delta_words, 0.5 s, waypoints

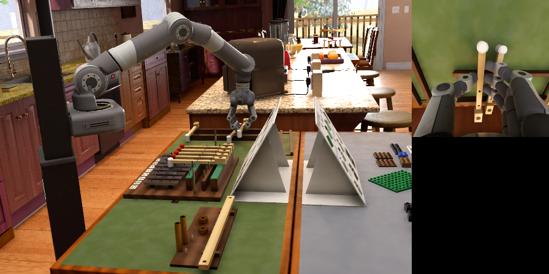R 134 552 2085, -6 100 1, -97 -6 23, 10, tips 0 -17 176, 30 16 178, 0 16 179, -30 16 178. Base. Camera 627, -2 27 96, 100 6 0

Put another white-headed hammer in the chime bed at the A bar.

R left 1 up 15 near 3 cw 1 close 10t500506498i500497499m500497499r500498499 B500500500
